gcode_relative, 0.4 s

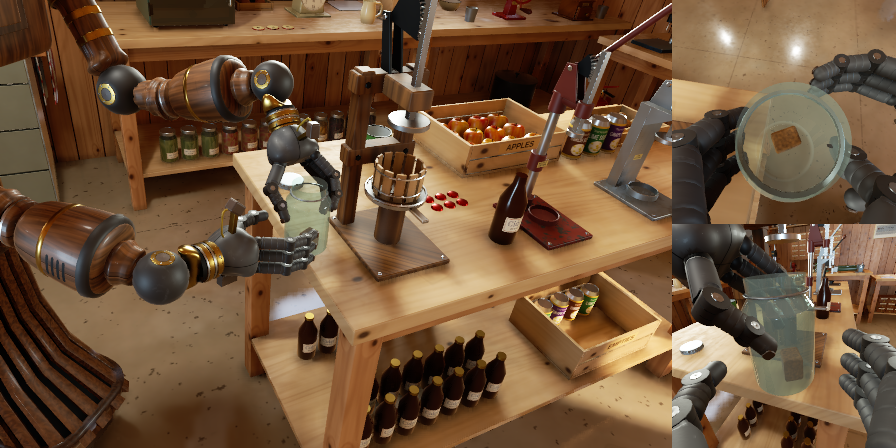R 697 16 165, 42 90 -11, 91 -42 2, 103, tips 0 -62 145, 23 59 147, 0 59 147, -23 59 147. L 718 75 185, 52 -43 -74, -64 -77 0, 72, tips 0 48 144, 23 -36 146, 0 -41 146, -23 -38 146. Camera 964 -670 694, -21 80 -56, 94 31 10

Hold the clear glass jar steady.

T1 G91 G1 X16.0 Y37.6 Z-5.8 A-0.2 B-0.4 C-0.5 S77.3
T1 M100 (thumb) 0.0 7.3 0.7
T1 M100 (index) 0.0 -14.3 0.4
T1 M100 (middle) 0.0 -14.3 0.4
T1 M100 (ring) 0.0 -14.3 0.4
T2 G91 G1 X0.0 Y-0.8 Z-0.2 A0.0 B0.0 C-0.1 S56.8
